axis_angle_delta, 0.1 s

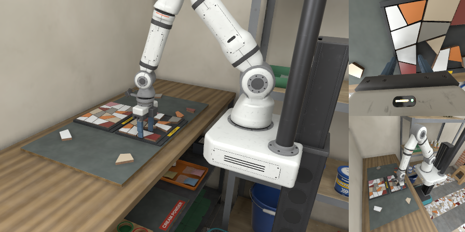R 448 101 41, 0 -1 -100, -4 -100 1, 60. Base. Camera -115 985 573, 41 -82 -40, -89 -46 4

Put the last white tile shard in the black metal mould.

position: 0.0 0.0 0.0; gripper: 6.6
base: 0.0 0.0 0.0
